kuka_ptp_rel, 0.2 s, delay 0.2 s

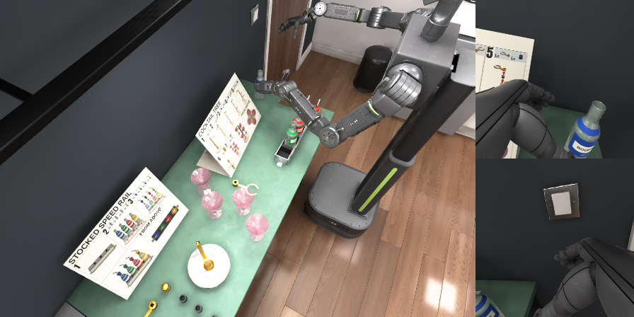R joints 48 47 -45 70 95 -39 23, 664 -266 271, 13 76 -64, 98 -17 0, 81, tips 13 -11 103, 18 88 105, 3 90 105, -10 90 102, -23 85 87. L joints 22 13 -25 89 16 -44 70, 628 58 193, 33 -71 -62, -91 -42 0, 81, tips 13 11 103, 17 -89 104, 3 -89 106, -10 -91 102, -23 -87 86. Torso joints 880. Base. Camera 185 1083 1205, 29 -46 -84, -87 -49 -3

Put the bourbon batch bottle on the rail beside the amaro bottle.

R: PTP_REL {A1 -0.10, A2 0.17, A3 -0.05, A4 0.38, A5 -0.15, A6 0.14, A7 0.29}
L: PTP_REL {A1 4.15, A2 -1.36, A3 -3.11, A4 -10.70, A5 4.10, A6 7.65, A7 -1.61}
